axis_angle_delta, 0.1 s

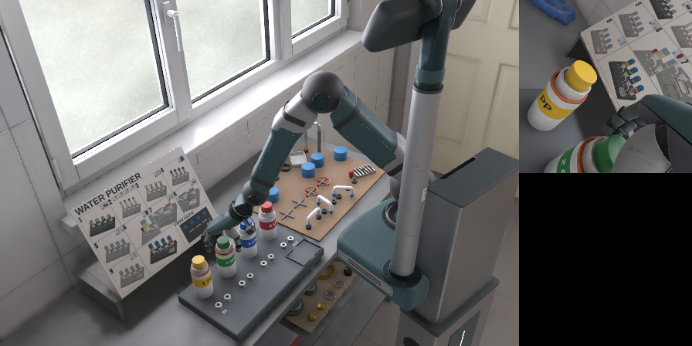R 437 360 134, 2 -4 -100, 70 71 -1, 71, tips 15 4 125, 21 90 126, 4 90 126. Base. Camera -541 889 1166, 67 -47 -57, -61 -79 -6

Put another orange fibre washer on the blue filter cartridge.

position: 0.0 0.0 0.2; gripper: 7.2; thumb: 0.0 -0.1 0.0; index: 0.0 0.1 0.0; middle: 0.0 0.1 0.0
base: 0.0 0.0 0.0
